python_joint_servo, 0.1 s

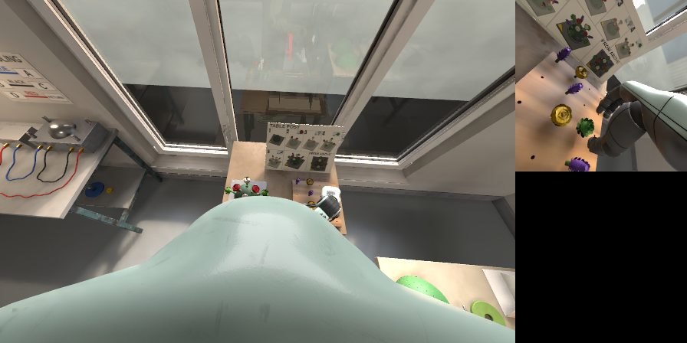R joints 47 -5 105 5 -59 -39, 413 -342 82, -10 -32 -94, 96 -28 -1, 53, tips 20 20 149, 31 93 150, 8 93 150, -13 48 80. Torso joints 764. Base. Camera 96 4 943, 49 3 -87, 6 -100 0
arm.servo_j([0.824, -0.088, 1.829, 0.091, -1.036, -0.672])
arm.gripper.move(0.053)
arm.move_thumb(0.020, 0.020, 0.149)
arm.move_index(0.031, 0.093, 0.150)
arm.move_middle(0.008, 0.093, 0.150)
arm.move_ring(-0.013, 0.048, 0.080)
torso.move(0.764)
base.move(0.000, 0.000, 0.000)

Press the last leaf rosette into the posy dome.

arm.servo_j([0.823, -0.097, 1.807, 0.091, -0.996, -0.671])
arm.move_middle(0.008, 0.092, 0.149)
